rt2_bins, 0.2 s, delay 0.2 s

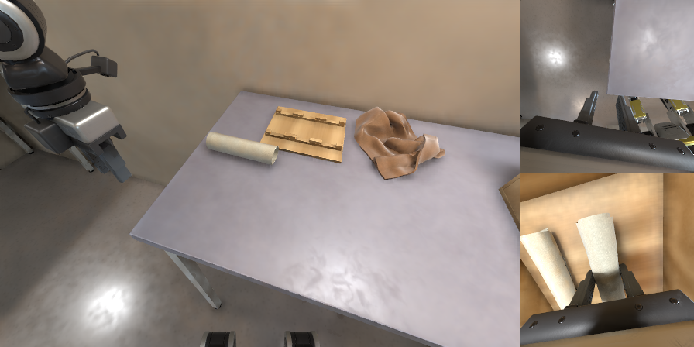R 208 -688 71, 0 0 -100, -32 -95 0, 43. L 361 245 132, 0 0 -100, -45 -89 0, 33. Base. Head 0 49. Camera 118 -1 397, 66 0 -75, 0 -100 0

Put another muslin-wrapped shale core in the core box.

0 129 131 125 128 128 128 174 128 128 128 128 128 128 178 128 128 128 128 128
